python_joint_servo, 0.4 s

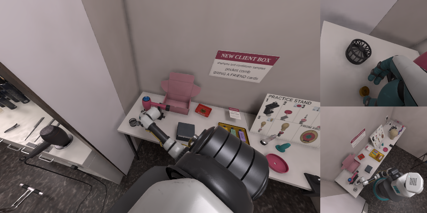R joints 4 13 96 9 -63 7, 472 -315 37, 0 0 -100, 100 -8 0, 30, tips 15 24 124, 24 69 125, 6 70 125, -10 40 66, -21 39 60. Torso joints 455. Base. Head -45 47. Camera 47 -61 738, 48 -48 -73, -71 -71 0
arm.servo_j([0.067, 0.229, 1.671, 0.155, -1.092, 0.119])
arm.gripper.move(0.030)
arm.move_thumb(0.015, 0.024, 0.124)
arm.move_index(0.024, 0.069, 0.125)
arm.move_middle(0.006, 0.070, 0.125)
arm.move_ring(-0.010, 0.040, 0.066)
arm.move_little(-0.021, 0.039, 0.060)
torso.move(0.455)
base.move(0.000, 0.000, 0.000)
head.move(-0.788, 0.817)

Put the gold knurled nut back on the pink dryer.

arm.servo_j([0.066, 0.212, 1.603, 0.145, -1.023, 0.107])
arm.move_thumb(0.015, 0.025, 0.124)
arm.move_index(0.023, 0.069, 0.125)
arm.move_middle(0.006, 0.069, 0.125)
head.move(-0.785, 0.814)
